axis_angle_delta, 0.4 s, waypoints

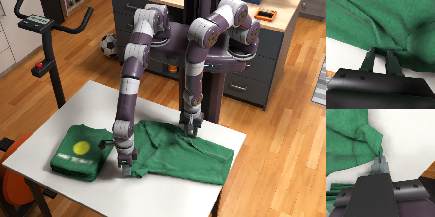R 604 -155 833, 11 1 -99, 94 31 10, 4. L 328 41 818, 0 0 -100, -3 -100 0, 30. Base. Camera 1371 232 1984, -69 -21 -69, -28 96 -1

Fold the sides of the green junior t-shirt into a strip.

right position: 1.4 -0.5 -0.2; rotation: 0.08 -1.00 -0.01 6.4; gripper: 0.0
left position: -0.4 0.1 -0.2; rotation: 0.10 0.99 0.03 0.5
base: 0.0 0.0 0.0
